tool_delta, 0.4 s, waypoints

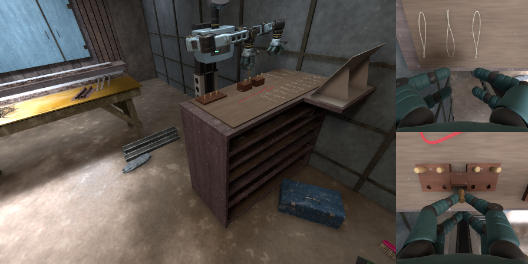R 315 386 1299, -1 100 0, -83 -1 -56, 5, tips 19 -11 131, 19 11 132, -19 7 130, -19 -4 131. L 578 379 1521, 0 100 0, -84 0 -55, 34, tips 19 25 109, 19 -25 110, -19 -25 110, -19 25 110. Base. Camera 1403, -5 57 82, 100 8 0

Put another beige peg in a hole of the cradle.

R501415515501500501495t500512495i500482492m500486493r500515492 L500500500500500500501t500500500i500500500m500500500r500500500 B500500500
